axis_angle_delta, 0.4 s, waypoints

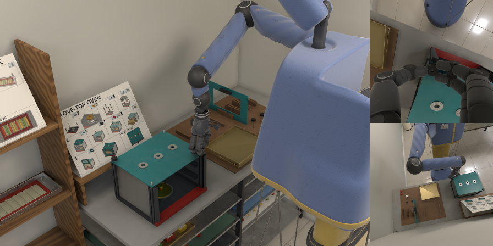R 543 0 224, 0 0 -100, -28 96 0, 15, tips 0 -19 158, 15 19 161, -15 18 160. Base. Camera -581 1253 1440, 59 -60 -54, -72 -69 -2

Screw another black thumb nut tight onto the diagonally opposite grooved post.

position: -0.2 0.0 0.0; rotation: -0.01 0.00 -1.00 44.5; gripper: 0.0; thumb: 0.0 1.6 -1.0; index: 0.0 -1.8 -1.0; middle: 0.0 -1.6 -0.9
base: 0.0 0.0 0.0
